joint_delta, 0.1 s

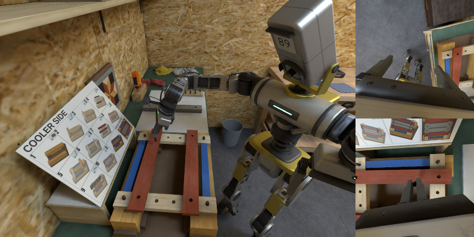R joints 79 53 -66 105 63 -99 70, 513 -285 221, 38 -18 -91, -42 -91 0, 11. L joints 135 53 -104 98 -60 109 -106, 388 264 389, 0 1 -100, 46 -89 -1, 110. Torso joints 468. Base. Camera 729 268 737, -41 -69 -60, -85 52 -1

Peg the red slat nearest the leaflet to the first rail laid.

R536409467415492518474489 L502497501493503505498500 T496 B500500500
